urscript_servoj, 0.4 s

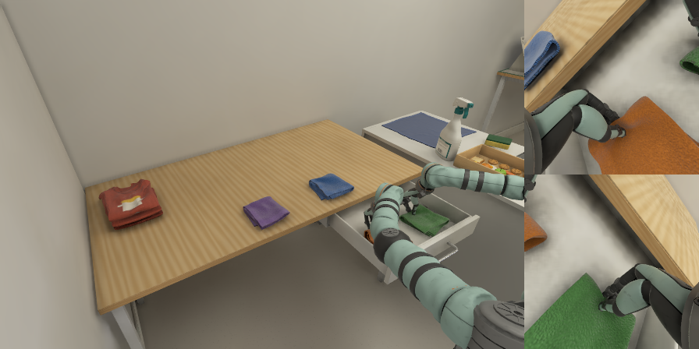R joints 64 56 -48 79 82 -82 58, 628 -289 707, -28 -1 -96, 96 0 -28, 4, tips 12 27 105, 18 43 106, 4 45 105. L joints 91 5 -67 41 78 -80 83, 629 -93 707, -28 -7 -96, -96 0 28, 5, tips 13 -25 106, 18 -43 106, 4 -43 106. Torso joints 130. Base. Camera 80 662 1523, 74 -39 -55, -49 -87 -4
servoj([1.1179, 0.9755, -0.8421, 1.3864, 1.4318, -1.4270, 1.0175]) # right
rq_move(243) # right
set_thumb([0.012, 0.027, 0.105]) # right
set_index([0.018, 0.043, 0.106]) # right
set_middle([0.004, 0.045, 0.105]) # right
servoj([1.5948, 0.0908, -1.1747, 0.7233, 1.3623, -1.3963, 1.4404]) # left
rq_move(240) # left
set_thumb([0.013, -0.025, 0.106]) # left
set_index([0.018, -0.043, 0.106]) # left
set_middle([0.004, -0.043, 0.106]) # left
set_torso([0.130])
set_base([0.000, 0.000, 0.0000])

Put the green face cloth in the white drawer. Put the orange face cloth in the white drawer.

servoj([1.1262, 0.9706, -0.8403, 1.3739, 1.4331, -1.4270, 1.0094]) # right
rq_move(139) # right
set_thumb([0.013, 0.014, 0.104]) # right
set_index([0.017, 0.066, 0.104]) # right
set_middle([0.004, 0.066, 0.105]) # right
servoj([1.6012, 0.0904, -1.1723, 0.7154, 1.3586, -1.3911, 1.4335]) # left
rq_move(135) # left
set_thumb([0.012, -0.013, 0.104]) # left
set_index([0.017, -0.067, 0.104]) # left
set_middle([0.003, -0.067, 0.104]) # left
set_base([0.000, 0.000, -0.0001])
